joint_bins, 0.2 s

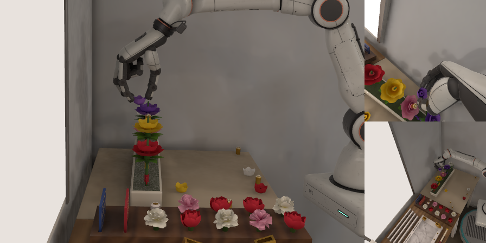R joints 24 18 77 -12 61 -34, 683 -250 270, -10 -7 -99, 98 -18 -9, 31, tips 22 40 177, 34 92 178, 9 91 178, -14 58 86, -30 57 78. Torso joints 430. Base. Camera 1030 1157 553, -32 -92 -24, -95 31 5

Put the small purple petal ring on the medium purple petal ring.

144 129 126 139 131 105 30 128 128 128 128 128 128 128 128 128 128 128 128 128 128 128 128 128 128 128
